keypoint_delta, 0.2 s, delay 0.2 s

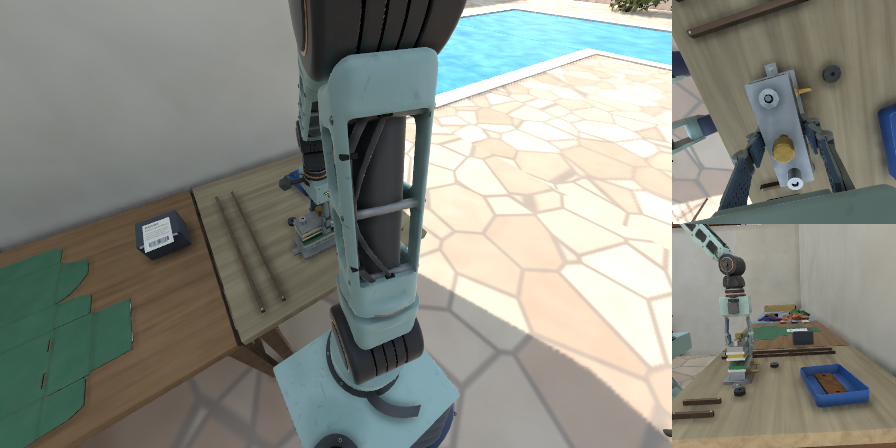R -48 529 448, 0 100 0, -53 0 85, 57. Camera 625, 0 77 64, 100 0 0

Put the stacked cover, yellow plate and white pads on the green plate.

R500517499498500505502500497
